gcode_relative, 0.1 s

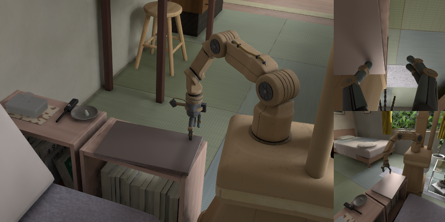R 328 -249 133, -5 0 -100, -4 -100 0, 70, tips 0 -43 122, 10 41 123, -10 42 124. Camera 120 1108 1066, 19 -83 -53, -97 -24 3

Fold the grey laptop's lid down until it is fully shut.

G91 G1 X-0.4 Y-0.2 Z-2.0 A0.0 B0.0 C0.0 S67.7
M100 (thumb) 0.0 1.1 0.7
